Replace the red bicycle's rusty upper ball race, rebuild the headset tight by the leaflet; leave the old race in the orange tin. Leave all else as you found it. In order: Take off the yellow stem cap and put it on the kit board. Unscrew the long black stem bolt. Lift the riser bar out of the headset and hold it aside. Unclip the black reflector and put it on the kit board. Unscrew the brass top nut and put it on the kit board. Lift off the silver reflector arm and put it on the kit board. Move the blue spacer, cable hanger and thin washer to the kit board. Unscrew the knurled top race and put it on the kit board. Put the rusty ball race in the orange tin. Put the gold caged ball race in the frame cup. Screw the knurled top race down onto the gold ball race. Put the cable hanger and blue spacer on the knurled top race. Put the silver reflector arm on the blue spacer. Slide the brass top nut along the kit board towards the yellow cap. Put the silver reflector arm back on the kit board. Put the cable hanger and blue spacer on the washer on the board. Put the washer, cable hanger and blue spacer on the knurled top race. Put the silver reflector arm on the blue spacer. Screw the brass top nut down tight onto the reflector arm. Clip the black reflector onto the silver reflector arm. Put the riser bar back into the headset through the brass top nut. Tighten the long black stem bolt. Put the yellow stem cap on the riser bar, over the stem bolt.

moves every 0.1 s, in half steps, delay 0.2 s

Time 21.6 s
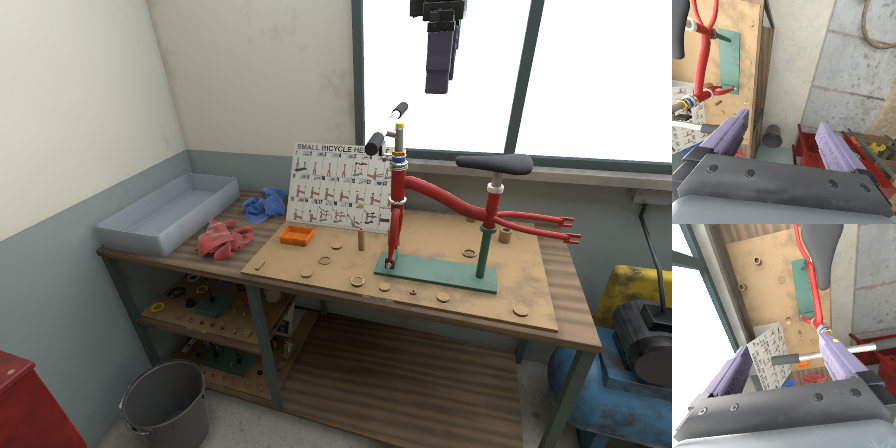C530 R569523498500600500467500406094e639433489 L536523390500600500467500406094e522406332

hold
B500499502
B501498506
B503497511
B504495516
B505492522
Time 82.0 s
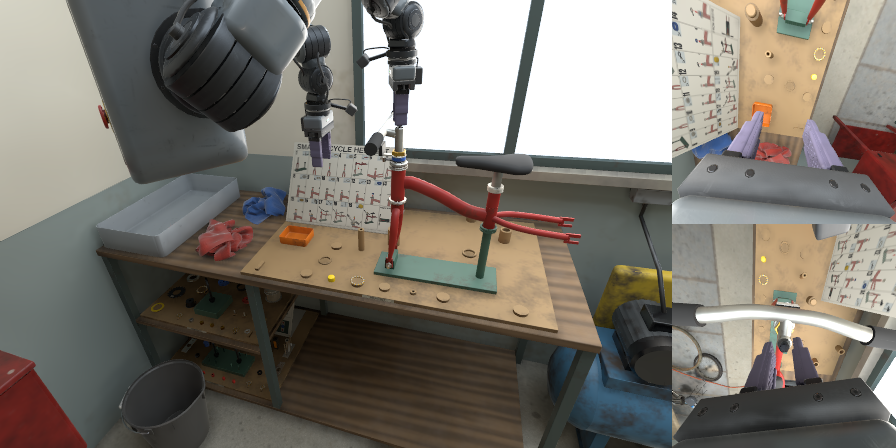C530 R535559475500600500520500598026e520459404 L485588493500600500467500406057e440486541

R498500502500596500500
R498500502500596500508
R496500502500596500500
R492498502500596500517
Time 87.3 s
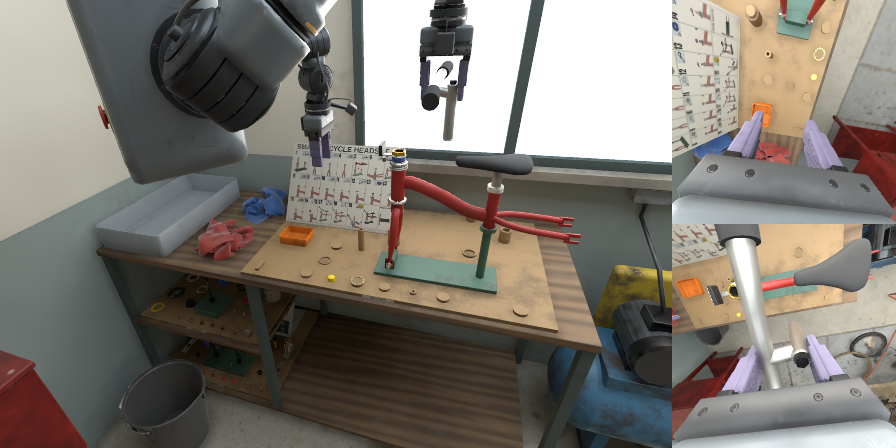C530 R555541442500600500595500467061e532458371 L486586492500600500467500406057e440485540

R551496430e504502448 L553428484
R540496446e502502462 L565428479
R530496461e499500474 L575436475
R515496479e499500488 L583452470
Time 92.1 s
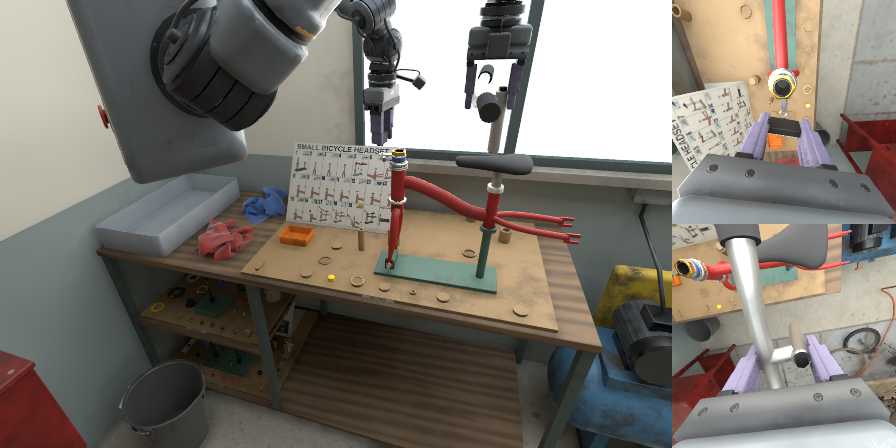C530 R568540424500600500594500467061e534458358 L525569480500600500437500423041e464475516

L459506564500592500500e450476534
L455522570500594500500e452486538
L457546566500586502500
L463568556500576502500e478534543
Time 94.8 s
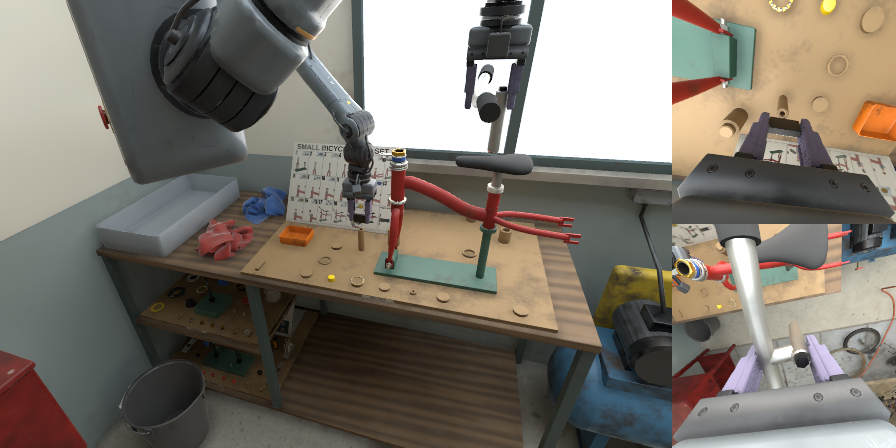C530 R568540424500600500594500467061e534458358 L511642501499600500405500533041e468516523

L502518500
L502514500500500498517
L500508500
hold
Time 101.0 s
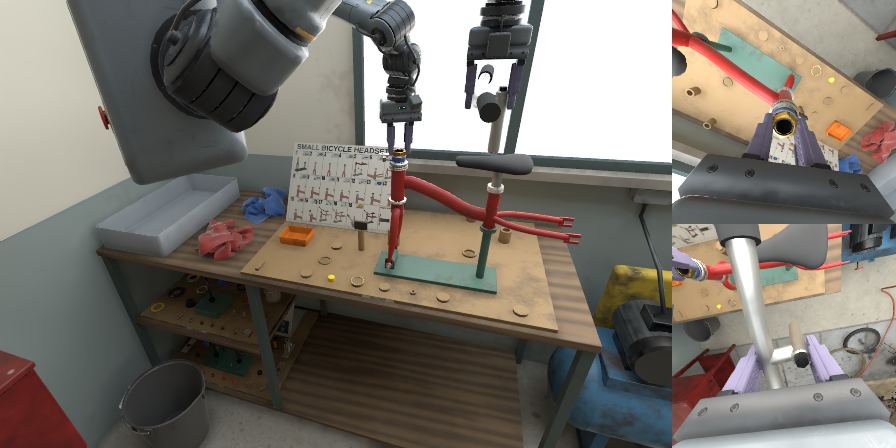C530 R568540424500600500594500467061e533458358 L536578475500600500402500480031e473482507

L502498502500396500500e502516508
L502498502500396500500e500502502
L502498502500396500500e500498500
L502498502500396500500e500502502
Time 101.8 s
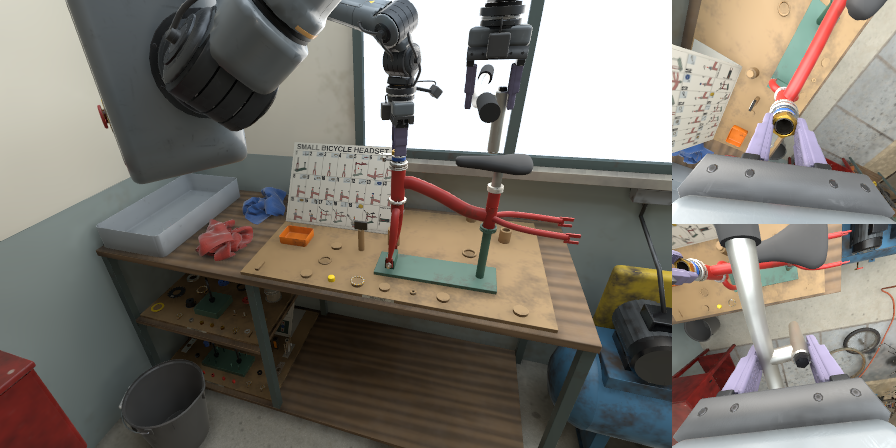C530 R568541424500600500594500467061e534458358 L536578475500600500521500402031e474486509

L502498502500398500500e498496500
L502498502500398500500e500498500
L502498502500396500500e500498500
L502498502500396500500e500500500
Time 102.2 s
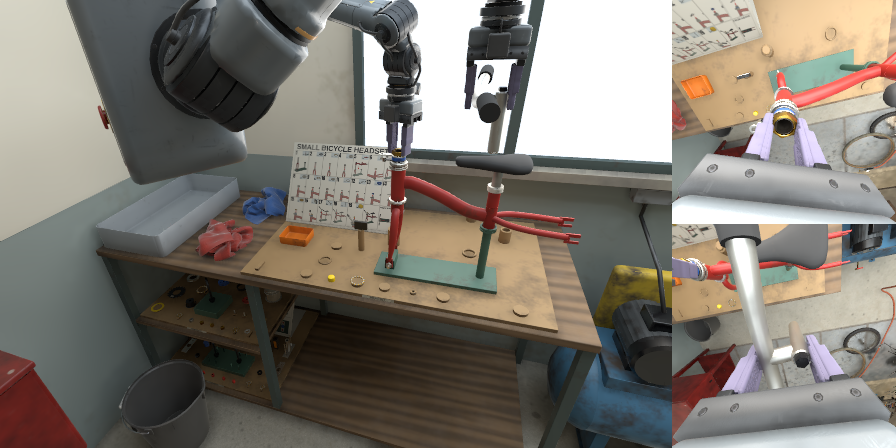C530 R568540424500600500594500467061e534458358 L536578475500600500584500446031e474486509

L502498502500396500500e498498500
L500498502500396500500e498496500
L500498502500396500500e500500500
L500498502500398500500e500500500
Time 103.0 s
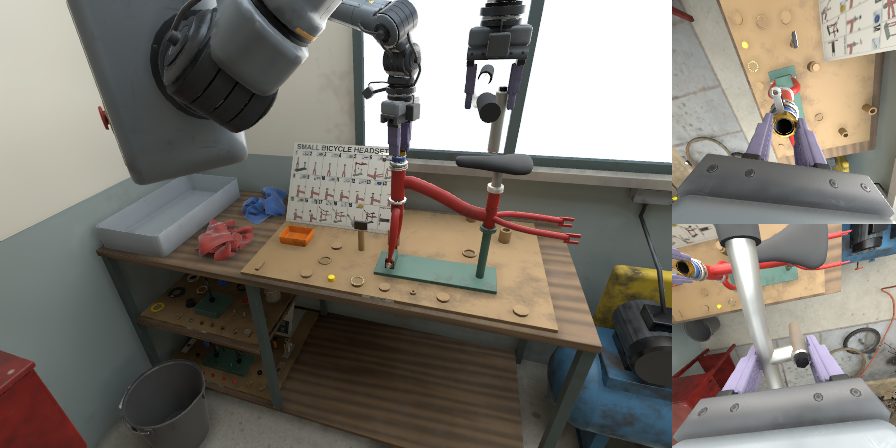C530 R568540424500600500594500467061e534458358 L536578475500600500554500584031e474486509

L500498502500404500512
L500498502500440500500e500500500
hold
L500498500500498500500
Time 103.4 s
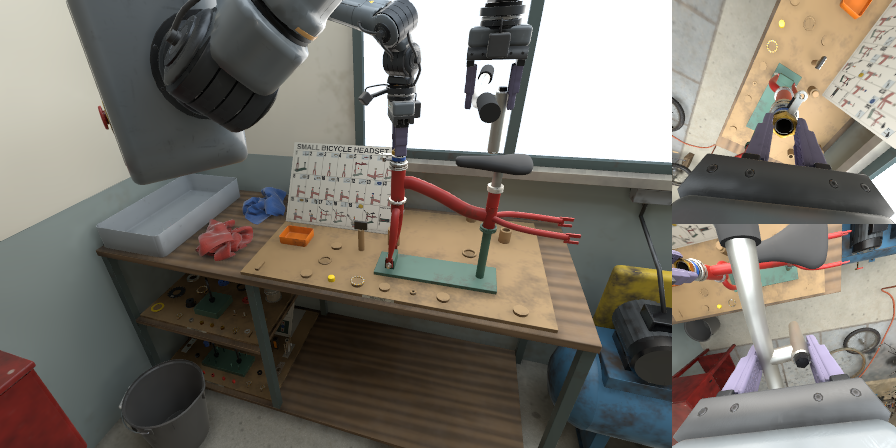C530 R568540424500600500594500467061e534458358 L536578475500600500485500599031e474487510

L500500498500508500500
L502500498500546500500
L502500500500584500500
L500500500500602500500e499474486
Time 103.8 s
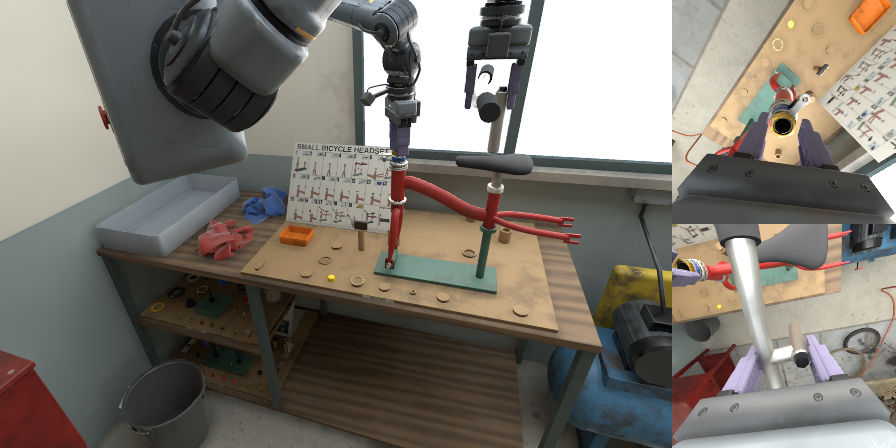C530 R568540424500600500594500467061e534458358 L536578476500600500488500599043e474485509

L500500500500606500500
L500498500500606500500
L500500500500606500500e497470480
L502500500500606500500
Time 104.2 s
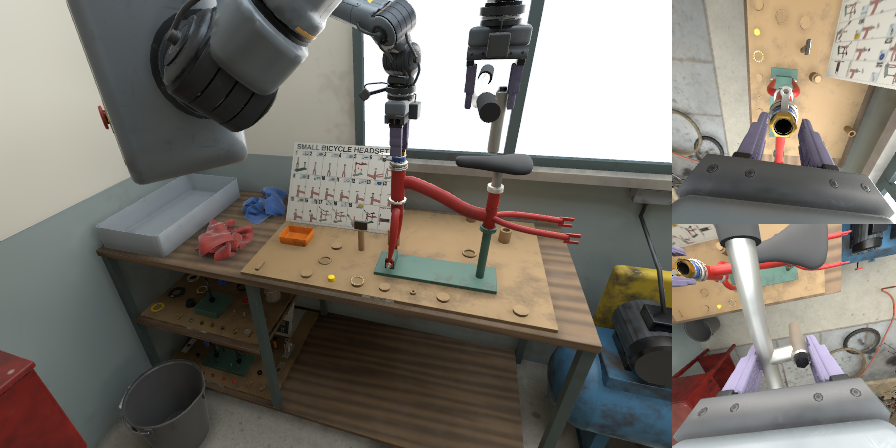C530 R568540424500600500594500467061e534458358 L536578476500600500560500580043e473480506

L502498500500606500500
L500498500500606500500
L500500500500606500500
L500500500500606500500e498488490
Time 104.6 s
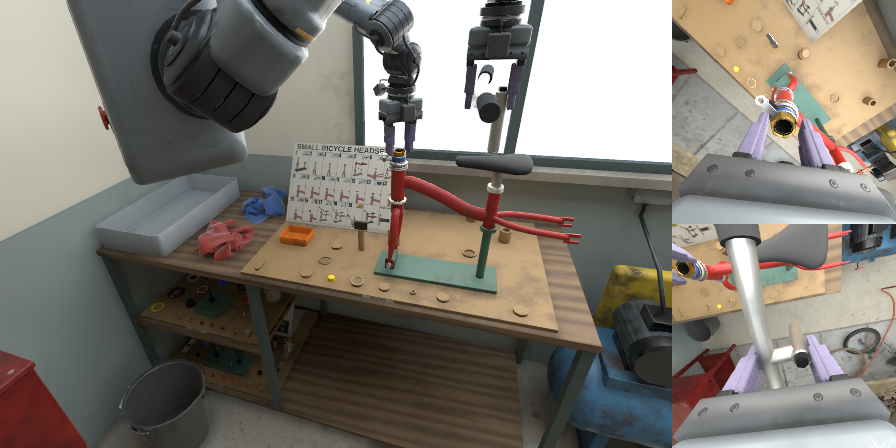C530 R568540424500600500594500467061e533458358 L536578476500600500599500512043e472474502

L502500500500604500500e498496500
L502500502500604500500e500502504
L500500500500606500500e500498500
L500498500500606500500e498496498
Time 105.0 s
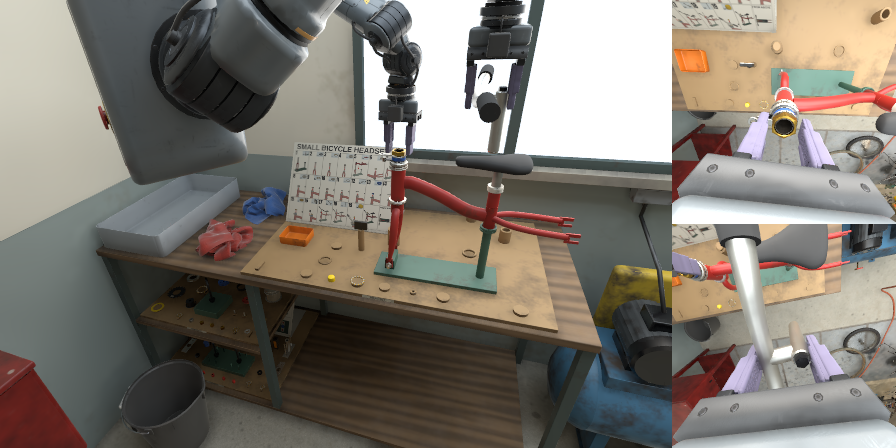C530 R568540424500600500594500467061e534458358 L536578476500600500578500437043e472473500

L502498500500606500500e498498500
L502500500500606500500e500502504
L500500500500606500500e500502502
L500500500500606500500e498498500
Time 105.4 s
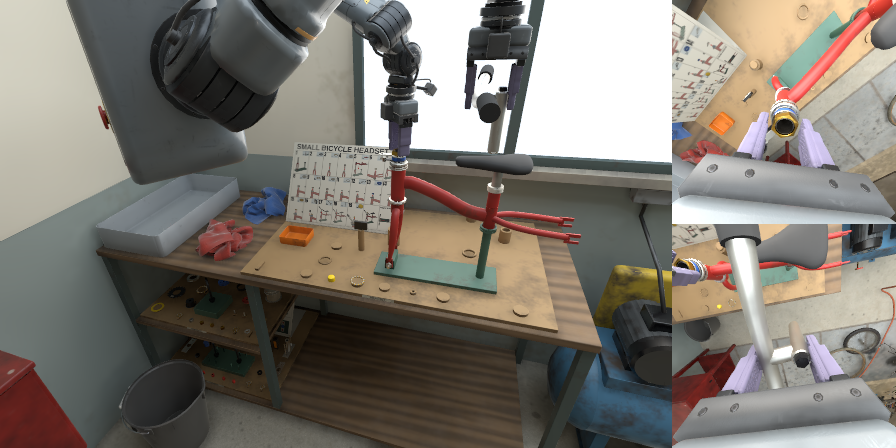C530 R568540424500600500594500467061e534458358 L536578476500600500508500400043e472472500

L500500500500606500500e498498500
L502500500500606500500e500498500
L502500500500606500500e500500500
L500500500500606500500e500502502
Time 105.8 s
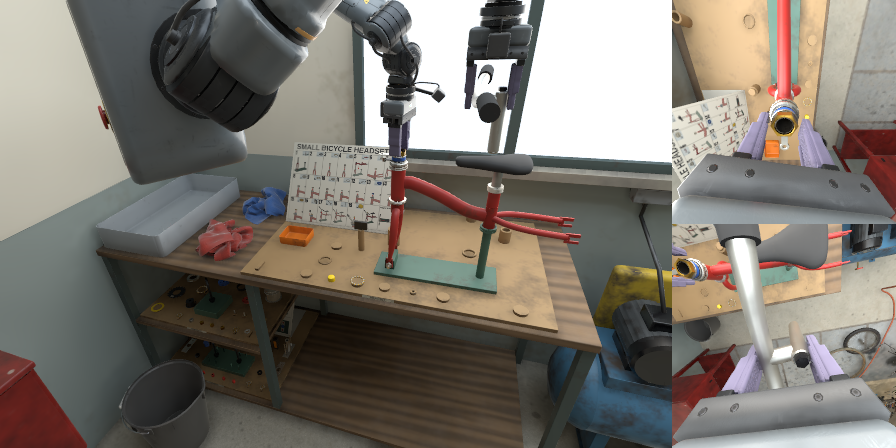C530 R568540424500600500594500467061e534458358 L536578476500600500433500425043e472472500

L500500500500606500500e500498498
L502498500500604500500e500496496
L502498500500598500500
L500500500500562500500
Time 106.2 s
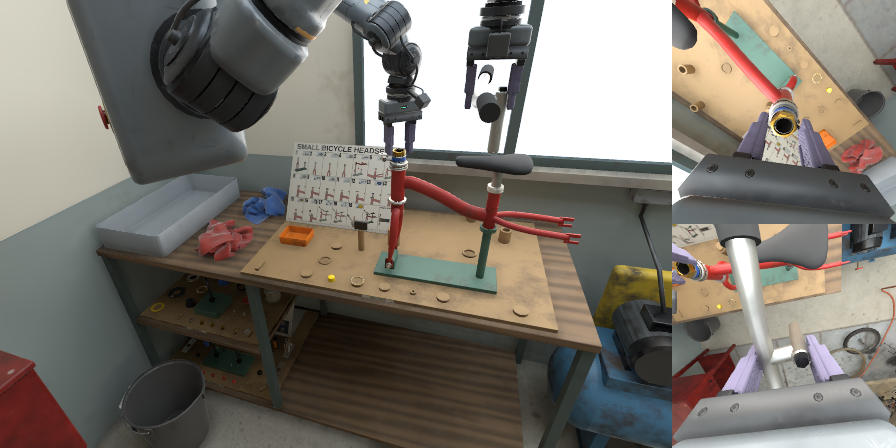C530 R568540424500600500594500467061e534458358 L536578476500600500400500496043e472472500

hold
hold
L500500500500500500460
L500500500500500500460
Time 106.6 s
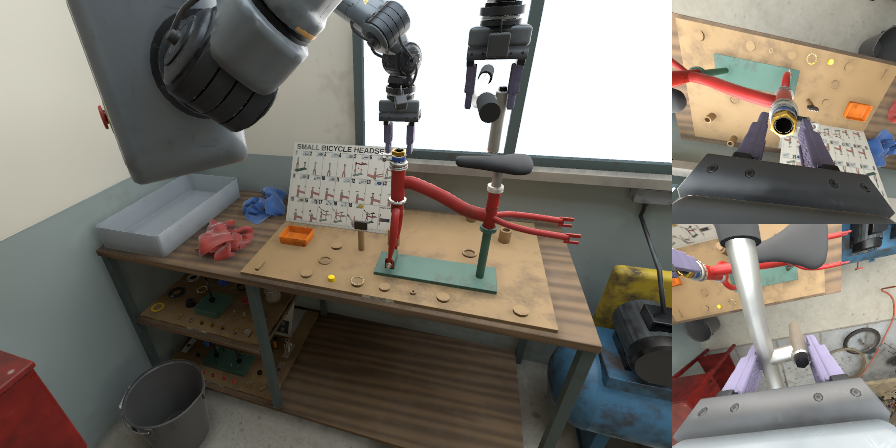C530 R568540424500600500594500467061e534458358 L536578476500600500406500533043e472470498

L502500500500500500460
hold
L500500500500500500461
hold
hold
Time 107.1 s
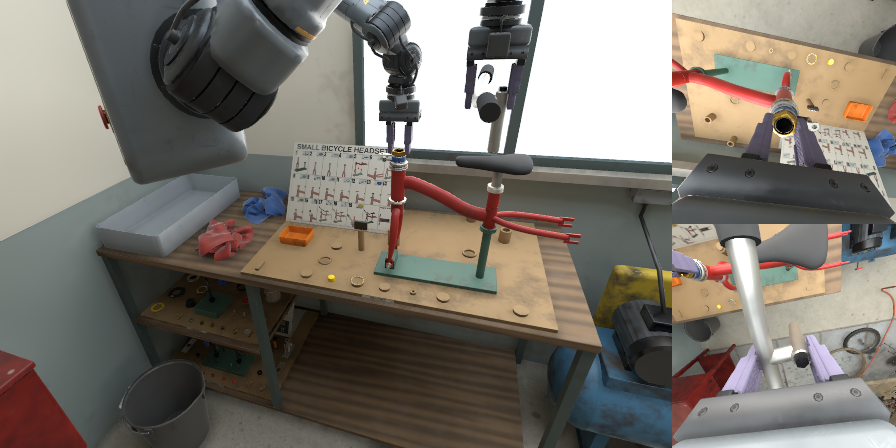C530 R568540424500600500594500467061e534458358 L536578476500600500406500533031e472470498

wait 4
L500500500500484500500
L500500500500464500500
L500500500500436500500
L500500500500410500500
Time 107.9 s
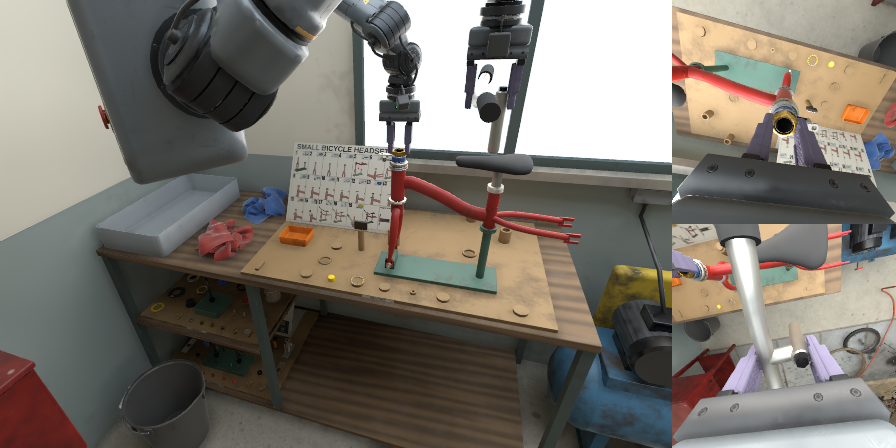C530 R568540424500600500594500467061e534458358 L536578476500600500402500521031e472471499

L500500500500398500500
L502500500500398500500
L502500500500398500500
L502500500500396500500
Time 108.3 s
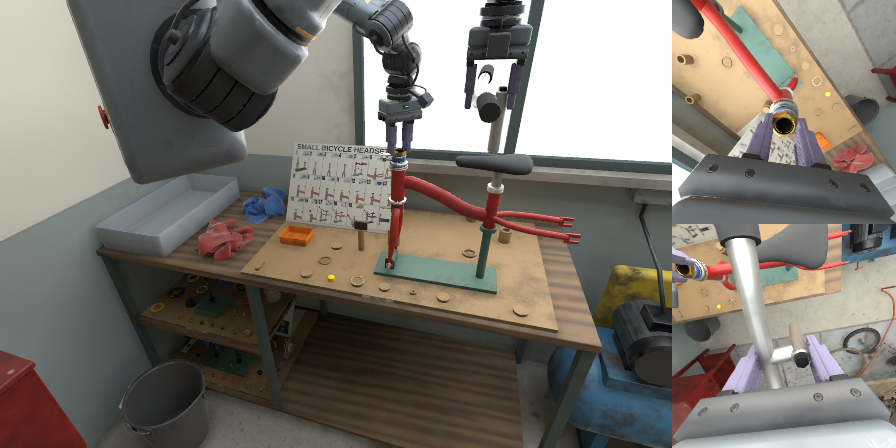C530 R568540424500600500594500467061e534458358 L536578476500600500413500451031e473477504

L502500500500396500500
L502500500500398500500
L504498500500398500500
L504498502500398500500e502520510
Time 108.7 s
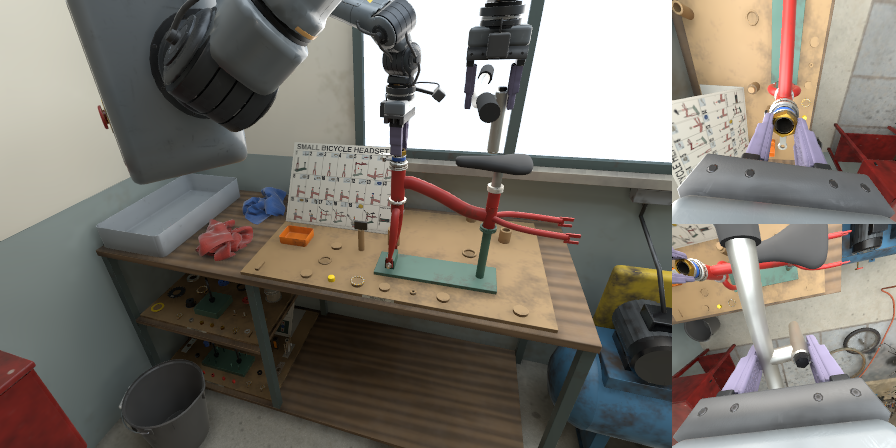C530 R568540424500600500594500467061e534458358 L535578475500600500473500404031e473483508

L504498502500396498500e500504504
L504498502500396498500e498498502
L504498502500396498500e498496500
L504498504500396498500e500502502
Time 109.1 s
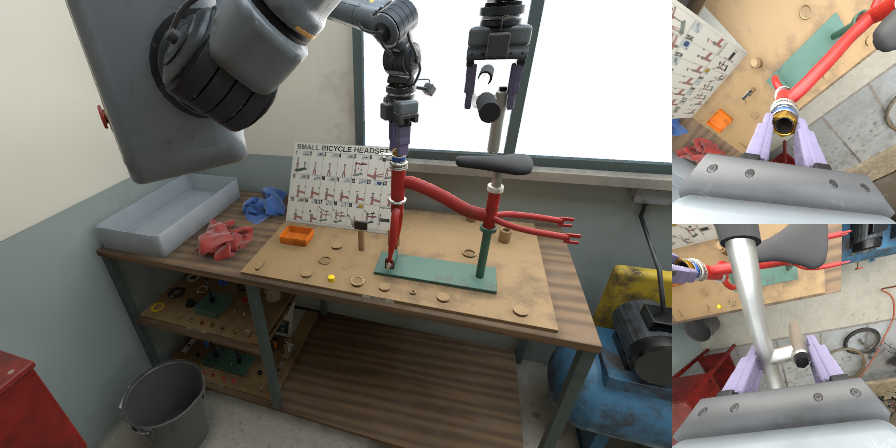C530 R568540424500600500594500467061e534458358 L535578475500600500549500413031e474486509

L504498504500398500500e498498502
L502498504500398500500e498496500
L502498504502396500500e498500502
L502498504502396500500e500498500
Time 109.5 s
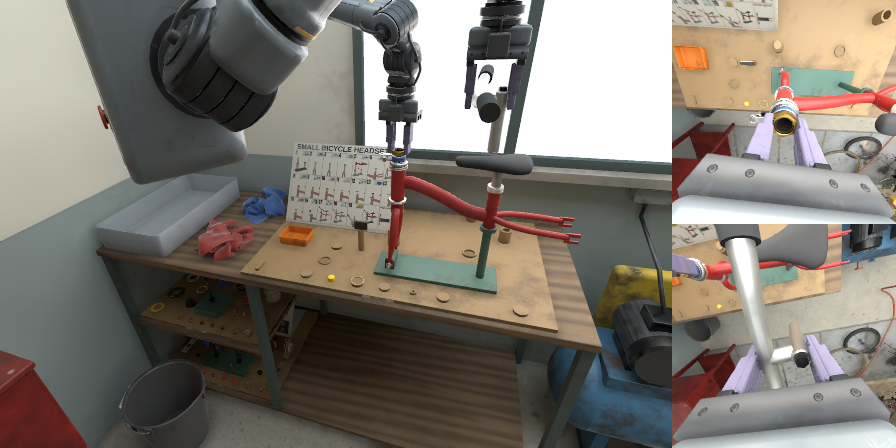C530 R568541424500600500594500467061e534458358 L536578475500600500596500473031e474486509

L502498504502398500500e500498500
L502498504502398500500e498494498
L500498504502396500500e500502500
L500498504502396500500e498496500
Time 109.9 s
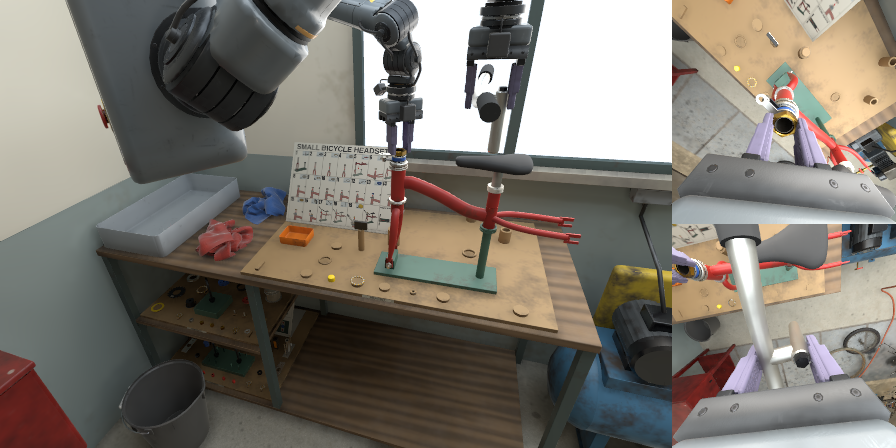C530 R568540424500600500594500467061e534458358 L536578475500600499587500549031e474486509

L500498504502396500500e500496498
L500498504502398500500e500494496
L500498504500396500500
L498498502500404500512e500506504
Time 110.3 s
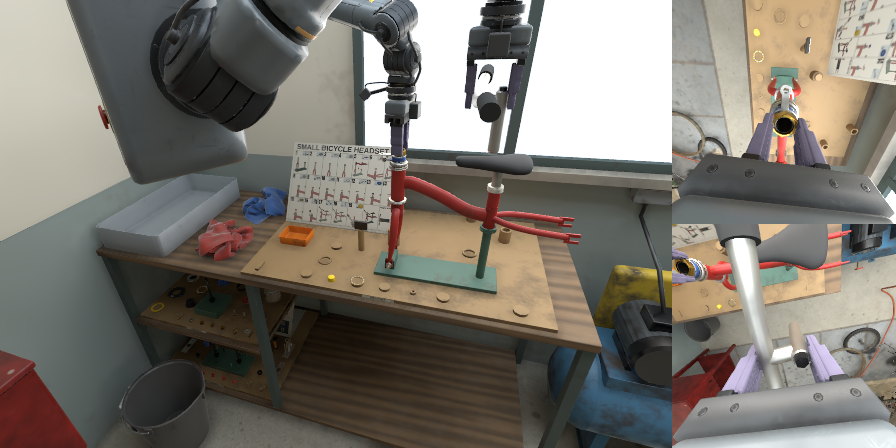C530 R568540424500600500594499467061e534458358 L536578475500600500527500596031e474486509

L498498502500440502500
hold
hold
hold
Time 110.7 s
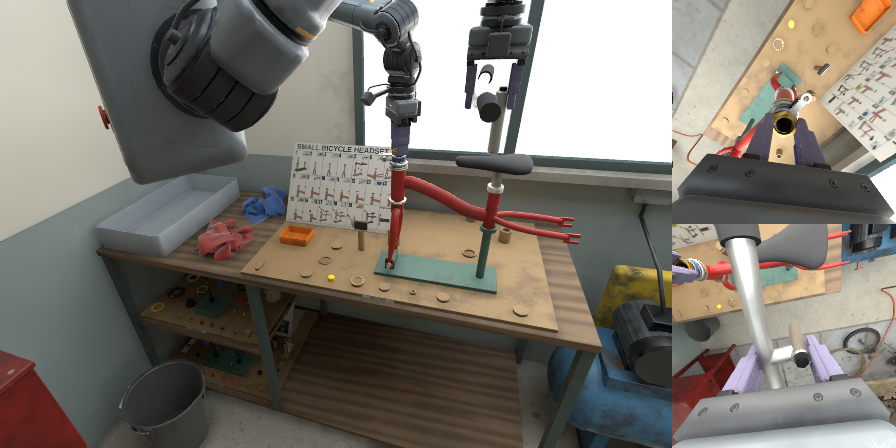C530 R568540424500600500594500467061e534458358 L536578475500600500481500598031e474487510

hold
L502500500500508500500
L502500500500544500500
L500500500500584500500e499476488
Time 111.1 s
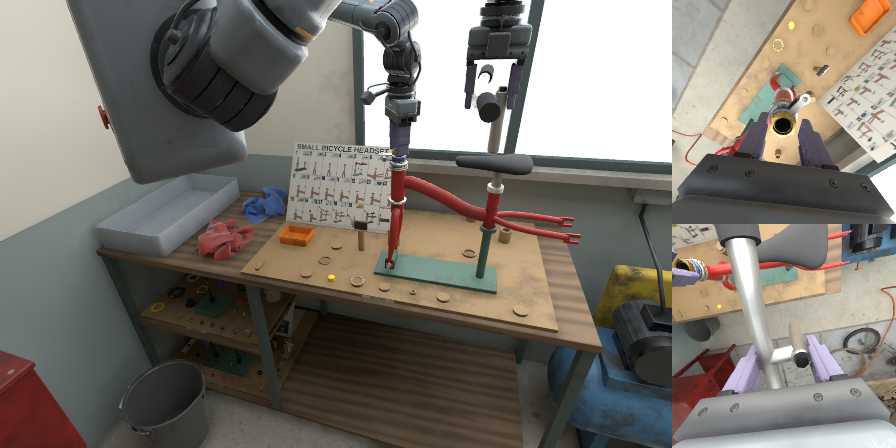C530 R568540424500600500594500467061e534458358 L536577476500600500483500599043e474487510

L500500498500604500500
L500500500500606500500
L502500500500606500500e497472484
L502500500500606500500
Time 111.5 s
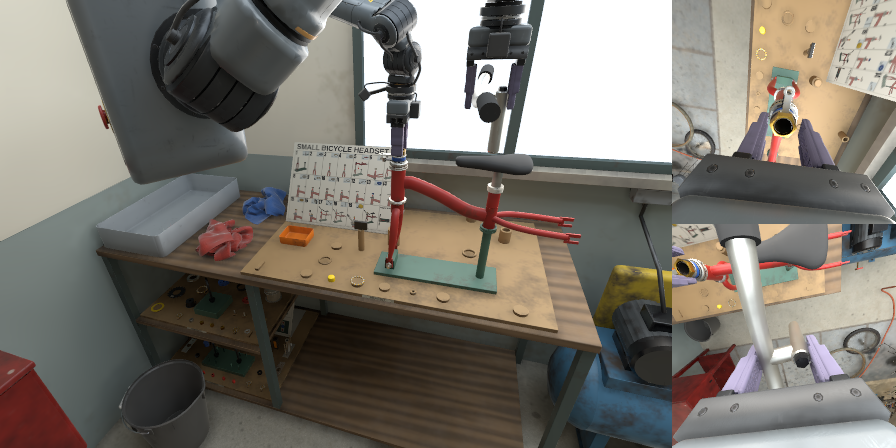C530 R568540424500600500594500467061e534458358 L536578476500600500552500586043e473482507

L500498500500606498500e495468482
L500498500500606500500
L500498500500606500500
L502500500500606500500
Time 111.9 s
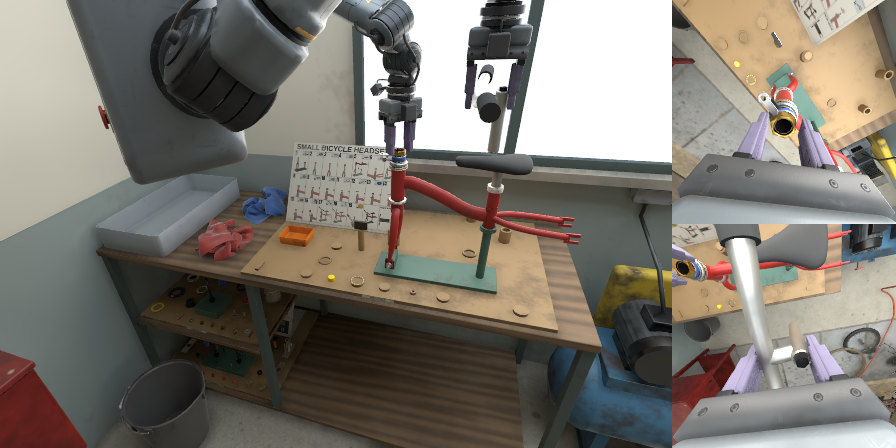C530 R568540424500600500594500467061e534458358 L536578476500600500598500522043e473475503

L500500500500606500500e499486488
L500500500500604500500e498496498
L500500502500604500500e500502504
L502500500500606500500e500500502
